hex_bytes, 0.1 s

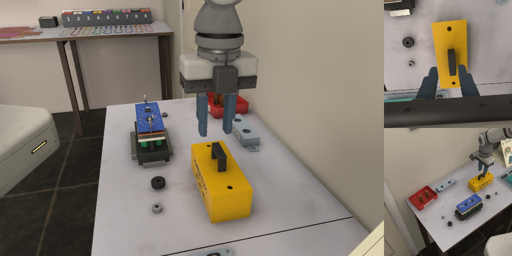R 37 225 409, -1 100 0, 98 1 21, 32. Base. Camera 1182, 0 49 87, 100 1 0

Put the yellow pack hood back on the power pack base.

7DB81D81D800800800B50800800800
